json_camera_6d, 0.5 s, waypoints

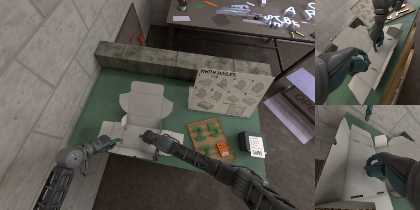R -52 226 846, 1 42 91, -79 -55 26, 0, tips 33 78 95, 29 110 122, 6 40 64, -10 38 59. L -262 228 730, 0 41 91, -70 65 -29, 0, tips 33 -78 95, 29 -110 121, 6 -40 64, -10 -38 59. Base. Head -5 66. Camera 1737, 0 -41 -91
{"right": {"position": [-0.052, 0.226, 0.846], "rotation": [-0.609, 0.721, -0.332, -0.793, -0.549, 0.264], "gripper": 0.000, "thumb": [0.033, 0.078, 0.095], "index": [0.029, 0.110, 0.122], "middle": [0.006, 0.040, 0.064], "ring": [-0.010, 0.038, 0.059]}, "left": {"position": [-0.262, 0.228, 0.730], "rotation": [0.713, 0.640, -0.286, -0.701, 0.651, -0.289], "gripper": 0.000, "thumb": [0.033, -0.078, 0.095], "index": [0.029, -0.110, 0.121], "middle": [0.006, -0.040, 0.064], "ring": [-0.010, -0.038, 0.059]}, "base": [0.000, 0.000, 0.000], "head": [-0.088, 1.151]}

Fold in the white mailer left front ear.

{"right": {"position": [-0.047, 0.235, 0.856], "rotation": [-0.611, 0.724, -0.320, -0.789, -0.525, 0.319], "gripper": 0.000, "thumb": [0.033, 0.078, 0.094], "index": [0.028, 0.101, 0.125], "middle": [0.006, 0.040, 0.063], "ring": [-0.010, 0.037, 0.059]}, "left": {"position": [-0.330, 0.278, 0.726], "rotation": [0.615, 0.720, -0.321, -0.789, 0.562, -0.248], "gripper": 0.000, "thumb": [0.033, -0.078, 0.095], "index": [0.029, -0.110, 0.121], "middle": [0.006, -0.040, 0.063], "ring": [-0.010, -0.038, 0.059]}, "base": [0.000, 0.000, 0.000], "head": [-0.089, 1.151]}
